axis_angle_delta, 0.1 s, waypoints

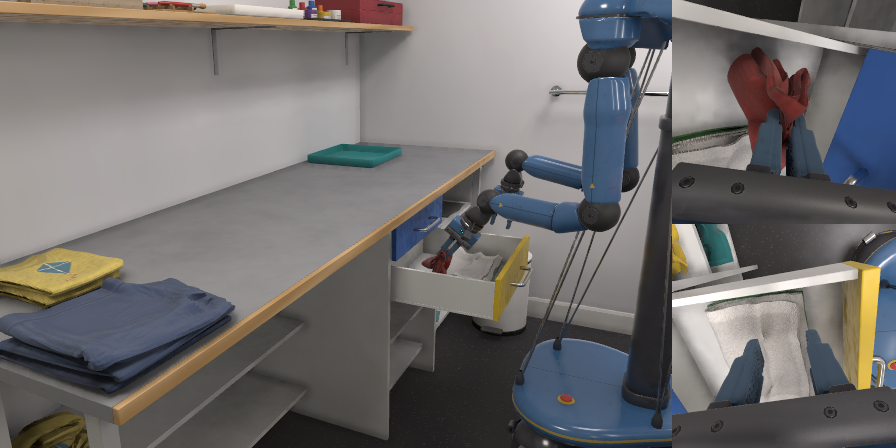R 376 -202 682, 18 0 -98, -98 -1 -18, 44. L 479 114 654, 59 1 -81, 81 1 59, 12. Base. Camera -25 1768 1273, 45 -85 -29, -89 -46 -2

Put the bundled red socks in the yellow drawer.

right position: 0.0 0.0 0.0; rotation: -0.01 1.00 0.02 0.8
left position: 3.0 0.0 -1.6; rotation: -0.29 0.95 0.06 0.3; gripper: 0.6
base: 0.0 0.0 0.0
